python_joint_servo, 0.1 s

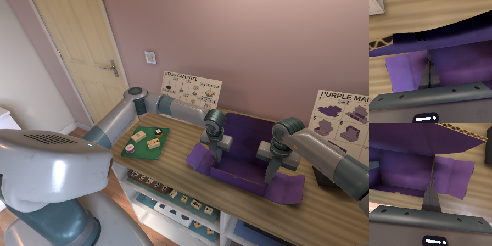R joints 90 38 -88 103 -87 89 -123, 598 -163 77, 0 7 -100, 16 -98 -7, 0. L joints 92 24 -97 103 81 -83 89, 612 71 31, 15 2 -99, 16 -99 0, 2. Torso joints 662. Base. Camera 75 -257 755, 57 54 -62, 63 -77 -10
right.servo_j([1.577, 0.655, -1.530, 1.802, -1.522, 1.548, -2.154])
right.gripper.move(0.000)
left.servo_j([1.606, 0.424, -1.700, 1.798, 1.422, -1.445, 1.548])
left.gripper.move(0.002)
torso.move(0.662)
base.move(0.000, 0.000, 0.000)

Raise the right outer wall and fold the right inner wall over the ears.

right.servo_j([1.590, 0.647, -1.533, 1.782, -1.509, 1.554, -2.164])
left.servo_j([1.587, 0.425, -1.712, 1.791, 1.411, -1.430, 1.549])
left.gripper.move(0.000)
torso.move(0.659)
